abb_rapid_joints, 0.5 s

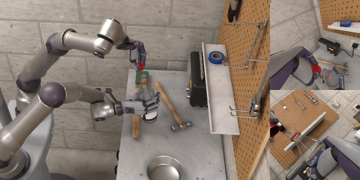R joints -38 50 104 26 -69 49, 628 103 167, 66 75 0, 73 -65 22, 41, tips 18 15 137, 25 75 137, 6 70 136, -14 73 132. L joints -39 41 43 -50 103 103, 562 111 319, 20 -19 -96, -33 -94 11, 25, tips 17 -34 136, 25 -75 138, 5 -76 138, -14 -71 134. Camera 643 -985 1313, -6 69 -72, 100 9 0
T_ROB_R: MoveAbsJ [-38.2,49.7,104.1,26.1,-69.2,48.9], vmax, fine, tool0;
T_ROB_R: g_MoveTo 40.6;
T_ROB_R: Set_thumb [17.6,15.4,136.8];
T_ROB_R: Set_index [24.6,75.1,136.8];
T_ROB_R: Set_middle [5.5,69.9,135.6];
T_ROB_R: Set_ring [-13.8,73.2,132.2];
T_ROB_L: MoveAbsJ [-39.5,40.8,43.1,-50.5,102.6,102.8], vmax, fine, tool0;
T_ROB_L: g_MoveTo 25.0;
T_ROB_L: Set_thumb [16.7,-33.8,135.6];
T_ROB_L: Set_index [24.6,-74.9,137.8];
T_ROB_L: Set_middle [5.5,-75.7,137.6];
T_ROB_L: Set_ring [-13.6,-71.1,134.1];

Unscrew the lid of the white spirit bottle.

T_ROB_R: MoveAbsJ [-34.8,46.3,104.0,29.2,-62.7,64.1], vmax, fine, tool0;
T_ROB_R: g_MoveTo 24.8;
T_ROB_R: Set_thumb [19.6,28.5,135.8];
T_ROB_R: Set_index [25.6,67.7,135.6];
T_ROB_R: Set_middle [5.5,69.5,135.5];
T_ROB_R: Set_ring [-14.8,71.5,131.2];
T_ROB_L: MoveAbsJ [-39.5,40.8,43.0,-50.6,102.7,102.7], vmax, fine, tool0;
T_ROB_L: g_MoveTo 9.5;
T_ROB_L: Set_thumb [20.7,-67.8,120.6];
T_ROB_L: Set_index [22.6,-49.9,128.7];
T_ROB_L: Set_middle [5.5,-62.3,132.5];
T_ROB_L: Set_ring [-13.8,-71.1,134.1];
